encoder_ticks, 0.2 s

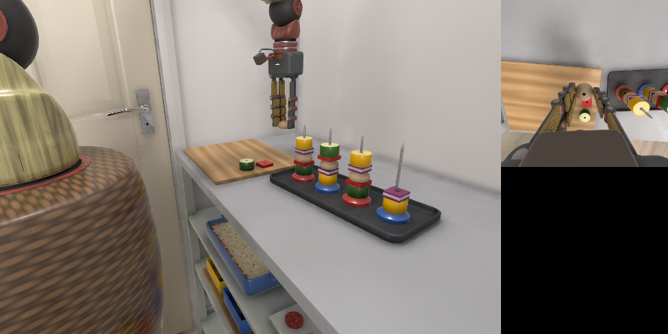R joints 3 21 27 86 1 45 11, 637 -33 132, 1 1 -100, -25 -97 -1, 38. Torso joints 266. Camera -20 -510 279, 69 65 -33, 68 -74 -3
2087,2282,2352,3032,2056,2562,2170,38,266

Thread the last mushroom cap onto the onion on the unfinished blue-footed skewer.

2139,2240,2341,3054,2053,2597,2120,38,266
